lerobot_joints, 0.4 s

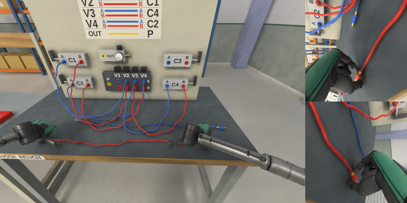R joints 59 41 -74 101 11 -97 48, 528 -244 13, -4 -62 -79, 100 -9 1, 12, tips 14 28 124, 15 65 125, 6 44 74, -10 40 66, -22 39 60. L joints 71 73 -89 90 25 -47 34, 554 523 13, 7 61 -79, -100 8 -3, 11, tips 13 -29 124, 15 -65 126, 6 -44 75, -10 -40 66, -21 -39 59. Torso joints 274. Base. Head 0 28. Camera 133 0 498, 84 0 -54, 0 -100 0
{"right_j1.pos": 59.2, "right_j2.pos": 40.5, "right_j3.pos": -74.3, "right_j4.pos": 101.3, "right_j5.pos": 11.2, "right_j6.pos": -97.1, "right_j7.pos": 48.1, "right_grip.pos": 13, "right_thumb_x.pos": 14.4, "right_thumb_y.pos": 27.5, "right_thumb_z.pos": 124.0, "right_index_x.pos": 15.1, "right_index_y.pos": 65.3, "right_index_z.pos": 125.2, "right_middle_x.pos": 6.4, "right_middle_y.pos": 43.8, "right_middle_z.pos": 74.5, "right_ring_x.pos": -9.8, "right_ring_y.pos": 40.3, "right_ring_z.pos": 66.1, "right_little_x.pos": -21.6, "right_little_y.pos": 38.8, "right_little_z.pos": 59.6, "left_j1.pos": 71.4, "left_j2.pos": 73.2, "left_j3.pos": -88.8, "left_j4.pos": 90.2, "left_j5.pos": 25.0, "left_j6.pos": -47.3, "left_j7.pos": 34.3, "left_grip.pos": 11, "left_thumb_x.pos": 13.3, "left_thumb_y.pos": -28.6, "left_thumb_z.pos": 124.4, "left_index_x.pos": 15.2, "left_index_y.pos": -65.5, "left_index_z.pos": 125.6, "left_middle_x.pos": 6.1, "left_middle_y.pos": -43.5, "left_middle_z.pos": 74.8, "left_ring_x.pos": -10.3, "left_ring_y.pos": -40.2, "left_ring_z.pos": 66.1, "left_little_x.pos": -21.4, "left_little_y.pos": -38.8, "left_little_z.pos": 59.1, "t1.pos": 273.6, "forward.pos": 0.0, "left.pos": 0.0, "turn_left.pos": 0.0, "pan.pos": 0.1, "tilt.pos": 27.6}

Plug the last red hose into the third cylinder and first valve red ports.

{"right_j1.pos": 58.9, "right_j2.pos": 40.3, "right_j3.pos": -74.4, "right_j4.pos": 100.7, "right_j5.pos": 11.0, "right_j6.pos": -96.6, "right_j7.pos": 48.3, "right_grip.pos": 12, "right_thumb_x.pos": 16.9, "right_thumb_y.pos": 28.0, "right_thumb_z.pos": 124.7, "right_index_x.pos": 14.9, "right_index_y.pos": 65.5, "right_index_z.pos": 125.3, "right_middle_x.pos": 6.3, "right_middle_y.pos": 43.9, "right_middle_z.pos": 74.9, "right_ring_x.pos": -9.9, "right_ring_y.pos": 40.4, "right_ring_z.pos": 66.9, "right_little_x.pos": -21.4, "right_little_y.pos": 38.9, "right_little_z.pos": 59.6, "left_j1.pos": 71.4, "left_j2.pos": 73.0, "left_j3.pos": -88.8, "left_j4.pos": 89.9, "left_j5.pos": 25.0, "left_j6.pos": -47.2, "left_j7.pos": 34.3, "left_grip.pos": 13, "left_thumb_x.pos": 17.8, "left_thumb_y.pos": -26.8, "left_thumb_z.pos": 124.9, "left_index_x.pos": 15.5, "left_index_y.pos": -65.3, "left_index_z.pos": 125.6, "left_middle_x.pos": 6.0, "left_middle_y.pos": -44.3, "left_middle_z.pos": 74.5, "left_ring_x.pos": -10.4, "left_ring_y.pos": -40.2, "left_ring_z.pos": 66.0, "left_little_x.pos": -21.2, "left_little_y.pos": -38.8, "left_little_z.pos": 59.0, "t1.pos": 273.2, "forward.pos": 0.0, "left.pos": 0.0, "turn_left.pos": 0.0, "pan.pos": 0.1, "tilt.pos": 27.6}
